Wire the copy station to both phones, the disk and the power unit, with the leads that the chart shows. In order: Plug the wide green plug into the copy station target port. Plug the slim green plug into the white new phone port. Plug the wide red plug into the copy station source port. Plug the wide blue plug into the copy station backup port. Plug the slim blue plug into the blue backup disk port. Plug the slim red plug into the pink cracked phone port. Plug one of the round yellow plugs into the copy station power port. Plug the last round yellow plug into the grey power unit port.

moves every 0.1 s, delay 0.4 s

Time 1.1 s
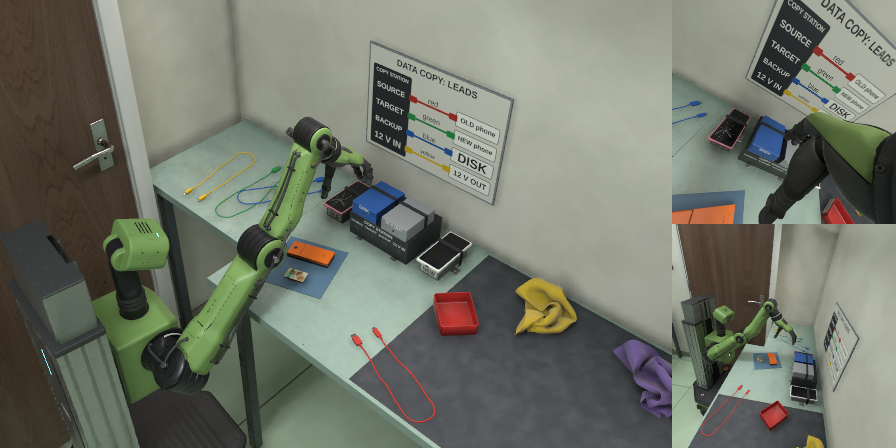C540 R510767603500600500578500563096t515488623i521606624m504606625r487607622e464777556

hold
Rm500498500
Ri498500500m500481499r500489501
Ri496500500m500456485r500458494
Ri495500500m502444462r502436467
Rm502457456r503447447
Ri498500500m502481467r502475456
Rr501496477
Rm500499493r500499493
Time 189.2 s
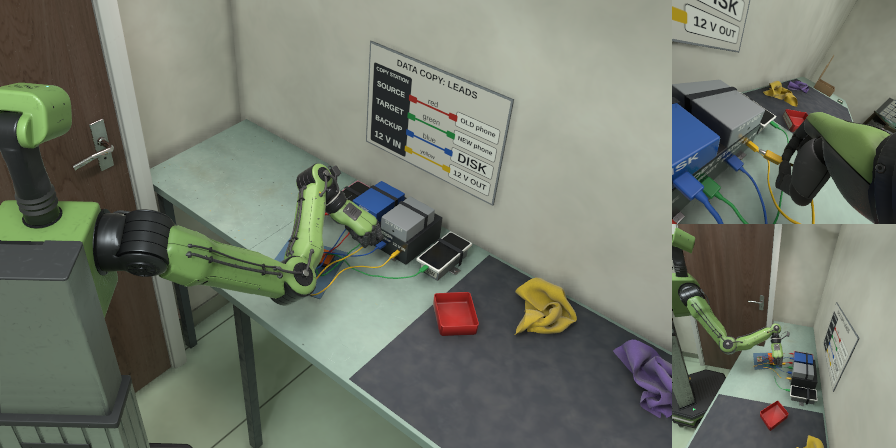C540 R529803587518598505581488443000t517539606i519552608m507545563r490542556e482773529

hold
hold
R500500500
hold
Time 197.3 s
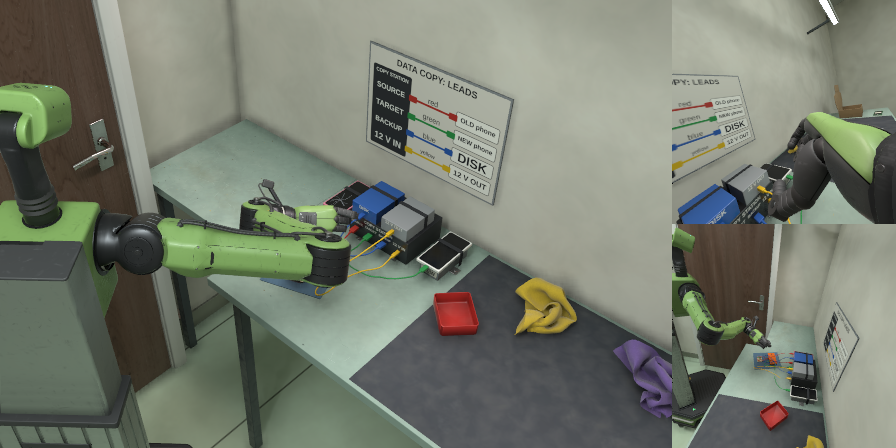C540 R510772579558554561582464455032t516515608i516579609m507544574r490540566e501737504

done
